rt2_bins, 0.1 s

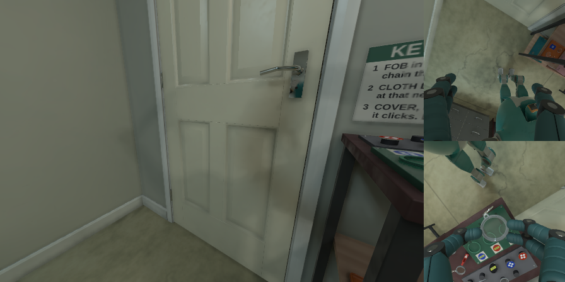R 362 -234 175, -6 10 -99, 81 59 1, 37, tips 0 -28 130, 12 27 131, -12 26 130. L 373 232 271, 0 0 -100, 0 -100 0, 126, tips 0 75 145, 12 -74 147, -12 -74 147. Base. Head 10 15. Camera 190 16 98, 95 16 -25, 17 -99 0

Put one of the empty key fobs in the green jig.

0 128 128 110 128 128 128 210 128 128 128 128 128 128 128 128 128 128 128 128 128 128 128 0 128 128 128 128 128 128 128 128 128 128 128 128 128 128
